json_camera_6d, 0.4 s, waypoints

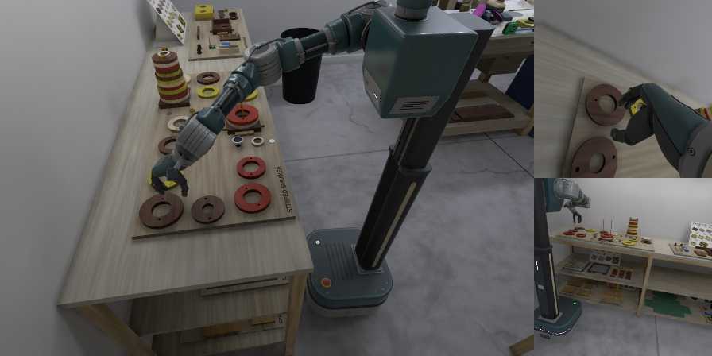R -266 36 836, 1 70 72, -97 -17 18, 50, tips 15 15 125, 24 79 126, 6 79 126, -10 40 66, -22 39 59. Base. Camera 1584, -1 -70 -71
{"arm": {"position": [-0.266, 0.036, 0.836], "rotation": [-0.250, 0.695, -0.674, -0.968, -0.170, 0.183], "gripper": 0.050, "thumb": [0.015, 0.015, 0.125], "index": [0.024, 0.079, 0.126], "middle": [0.006, 0.079, 0.126], "ring": [-0.010, 0.040, 0.066], "little": [-0.022, 0.039, 0.059]}, "base": [0.000, 0.000, 0.000]}

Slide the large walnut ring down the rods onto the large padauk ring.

{"arm": {"position": [-0.276, 0.073, 0.849], "rotation": [-0.249, 0.690, -0.679, -0.969, -0.177, 0.175], "gripper": 0.050, "thumb": [0.015, 0.015, 0.124], "index": [0.024, 0.079, 0.126], "middle": [0.006, 0.079, 0.126], "ring": [-0.010, 0.040, 0.066], "little": [-0.021, 0.039, 0.059]}, "base": [0.000, 0.000, 0.000]}
